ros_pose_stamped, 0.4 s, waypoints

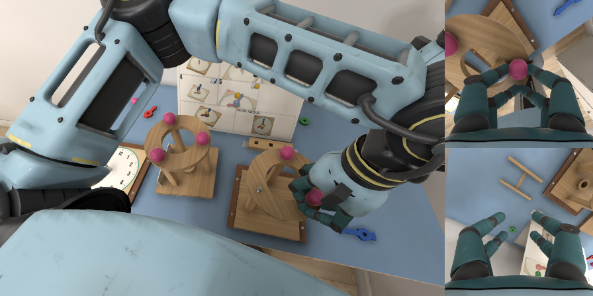R 483 -202 250, 0 0 -100, -66 75 0, 40, tips 18 -29 131, 19 28 131, -19 27 130, -19 -28 131. L 250 -98 199, -7 3 -100, -48 -87 1, 21, tips 18 18 130, 19 -20 131, -19 -4 126, -19 6 126. Head 21 58. Camera 117 23 518, 49 19 -85, 36 -93 0
right_pose: {position: {x: 0.4826, y: -0.2020, z: 0.2502}, orientation: {x: -0.353, y: 0.936, z: -0.001, w: 0.002}}
right_gripper: {position: 0.0404}
right_thumb: {thumb_x: 0.0185, thumb_y: -0.0286, thumb_z: 0.1306}
right_index: {index_x: 0.0186, index_y: 0.0281, index_z: 0.1309}
right_middle: {middle_x: -0.0186, middle_y: 0.0271, middle_z: 0.1303}
right_ring: {ring_x: -0.0186, ring_y: -0.0277, ring_z: 0.1307}
left_pose: {position: {x: 0.2497, y: -0.0977, z: 0.1991}, orientation: {x: -0.967, y: 0.250, z: 0.038, w: 0.007}}
left_gripper: {position: 0.0213}
left_thumb: {thumb_x: 0.0183, thumb_y: 0.0177, thumb_z: 0.1300}
left_index: {index_x: 0.0186, index_y: -0.0198, index_z: 0.1308}
left_middle: {middle_x: -0.0186, middle_y: -0.0043, middle_z: 0.1257}
left_ring: {ring_x: -0.0186, ring_y: 0.0057, ring_z: 0.1258}
head: {pan: 0.372, tilt: 1.014}

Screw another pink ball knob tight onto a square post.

right_pose: {position: {x: 0.4829, y: -0.2012, z: 0.2501}, orientation: {x: -0.355, y: 0.935, z: 0.000, w: 0.002}}
right_thumb: {thumb_x: 0.0185, thumb_y: -0.0284, thumb_z: 0.1306}
right_index: {index_x: 0.0186, index_y: 0.0287, index_z: 0.1309}
right_middle: {middle_x: -0.0186, middle_y: 0.0274, middle_z: 0.1304}
right_ring: {ring_x: -0.0186, ring_y: -0.0280, ring_z: 0.1308}
left_pose: {position: {x: 0.2609, y: -0.0872, z: 0.1987}, orientation: {x: -0.777, y: 0.629, z: 0.032, w: 0.023}}
left_gripper: {position: 0.0068}
left_thumb: {thumb_x: 0.0183, thumb_y: -0.0078, thumb_z: 0.1183}
left_index: {index_x: 0.0186, index_y: 0.0192, index_z: 0.1077}
left_middle: {middle_x: -0.0186, middle_y: 0.0172, middle_z: 0.1115}
left_ring: {ring_x: -0.0186, ring_y: -0.0162, ring_z: 0.1117}
